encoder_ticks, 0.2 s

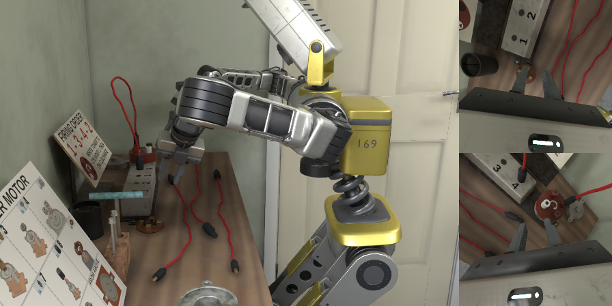R joints 83 78 -73 121 -98 65 -22, 463 -282 954, 53 24 -81, 80 -46 39, 35. L joints 115 37 -111 124 -98 58 15, 414 57 925, 36 -26 -90, -91 -29 -28, 30. Torso joints 330. Base. Camera 178 1226 1351, 7 -95 -29, -100 -7 0
2988,2938,1212,3423,927,2788,1802,35,3359,2464,784,3456,934,2704,2221,30,330,0,0,2048

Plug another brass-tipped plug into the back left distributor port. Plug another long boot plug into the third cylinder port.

3010,2887,1207,3428,908,2883,1771,35,3388,2525,762,3498,958,2761,2137,30,329,0,0,2048
